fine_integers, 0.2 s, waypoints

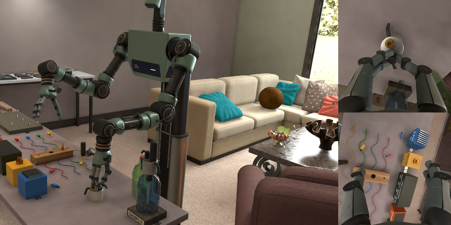R 593 -136 264, 16 37 -92, 91 30 28, 126, tips 0 -75 146, 12 74 147, -12 74 147. L 563 272 73, 7 3 -100, -96 -26 -8, 5, tips 0 11 145, 12 -10 146, -12 -14 146. Base. Camera 1235 1315 720, -68 -68 -26, -72 69 7
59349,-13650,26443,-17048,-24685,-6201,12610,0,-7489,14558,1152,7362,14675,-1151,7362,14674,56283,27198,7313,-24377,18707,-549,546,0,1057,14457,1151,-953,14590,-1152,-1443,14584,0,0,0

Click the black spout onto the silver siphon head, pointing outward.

59433,-13629,26375,-17051,-24681,-6164,12610,0,-7487,14559,1152,7360,14675,-1151,7360,14675,56165,27167,5768,-24421,18744,-473,0,0,-1369,13144,1151,1043,13556,-1151,908,13439,-1,-17,3
